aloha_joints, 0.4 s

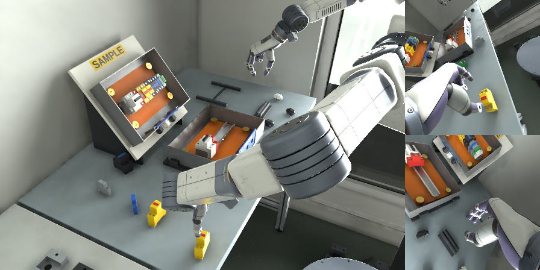R joints 93 42 -112 98 72 -35 27, 590 -125 179, 0 0 -100, 77 64 0, 26, tips 15 26 124, 24 67 125, 7 67 125, -10 40 66, -22 39 59. L joints 52 98 -94 99 142 -42 -98, 318 480 89, -2 -2 -100, -50 87 -1, 40, tips 15 -9 124, 15 -85 126, 6 -44 74, -10 -40 66, -21 -40 59. Torso joints 779. Base. Camera -140 972 837, 55 -60 -59, -73 -68 0
[0.905, 1.719, -1.638, 1.725, 2.485, -0.733, -1.710, 0.41, 0.015, -0.009, 0.124, 0.015, -0.085, 0.126, 0.006, -0.044, 0.074, -0.010, -0.040, 0.066, -0.021, -0.040, 0.059, 1.620, 0.737, -1.953, 1.716, 1.263, -0.619, 0.468, 0.27, 0.015, 0.026, 0.124, 0.024, 0.067, 0.125, 0.007, 0.067, 0.125, -0.010, 0.040, 0.066, -0.022, 0.039, 0.059, 0.779, 0.000, 0.000, 0.000]

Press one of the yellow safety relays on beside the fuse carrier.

[0.907, 1.727, -1.665, 1.681, 2.508, -0.792, -1.869, 0.42, 0.015, -0.009, 0.124, 0.015, -0.085, 0.126, 0.006, -0.043, 0.074, -0.010, -0.040, 0.065, -0.021, -0.040, 0.059, 1.620, 0.737, -1.953, 1.715, 1.263, -0.619, 0.468, 0.27, 0.014, 0.026, 0.124, 0.024, 0.067, 0.125, 0.007, 0.067, 0.125, -0.010, 0.040, 0.066, -0.021, 0.039, 0.059, 0.779, 0.000, 0.000, 0.000]
